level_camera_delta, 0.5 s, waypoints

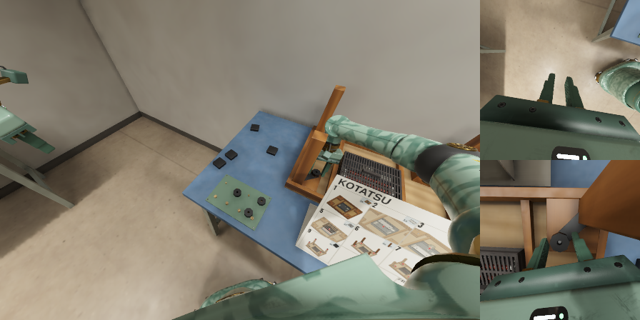R 333 568 409, -9 96 -25, -96 -1 29, 45. L -493 282 285, -10 98 19, 87 18 -46, 21. Base. Head -15 50. Camera 640, 0 77 64, 100 0 0

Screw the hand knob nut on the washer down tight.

R501500501500571499483 L500500500
